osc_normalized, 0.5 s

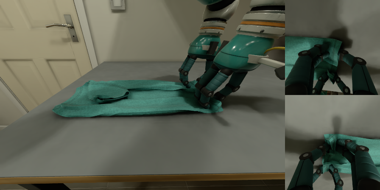R 396 -178 19, 11 9 -99, -26 96 6, 15, tips 0 -15 146, 12 20 146, -12 15 147. L 504 -178 19, -3 8 -100, 0 -100 -8, 15, tips 0 17 146, 12 -17 147, -12 -15 147. Base. Head 0 32. Camera 189 0 162, 85 0 -52, 0 -100 0

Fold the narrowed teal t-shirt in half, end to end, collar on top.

[-0.002, 0.017, 0.000, 0.000, 0.000, 0.000, 1.00, 0.000, 0.048, -0.005, 0.000, -0.030, 0.001, 0.000, -0.051, -0.002, 0.004, 0.020, -0.001, 0.000, 0.000, 0.000, 1.00, 0.000, -0.038, 0.002, 0.000, 0.028, 0.004, 0.000, 0.034, 0.005, 0.000, 0.000, 0.000, 0.000, 0.000]
